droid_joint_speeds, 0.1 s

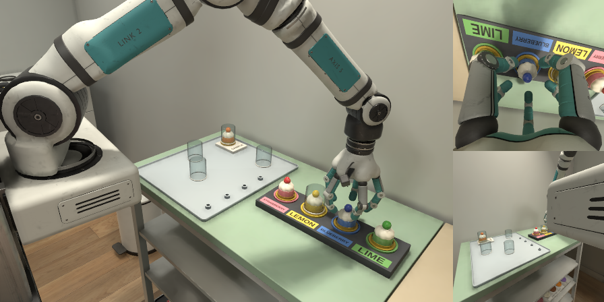R joints 24 50 83 0 47 -80, 626 -251 89, 0 0 -100, 56 83 0, 66, tips 0 -41 146, 39 -12 146, 24 33 147, -24 33 146, -39 -13 146. Torso joints 725. Base. Camera -27 -618 581, 54 71 -45, 80 -60 0

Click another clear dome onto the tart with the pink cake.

[-0.20, -0.33, 0.36, 0.00, -0.03, 0.20, 0.58, 0.000, 0.000, 0.000, 0.000, 0.000, 0.000, 0.000, 0.000, 0.000, 0.000, 0.000, 0.000, 0.000, 0.000, 0.000, 0.000, 0.000, 0.000, 0.00]
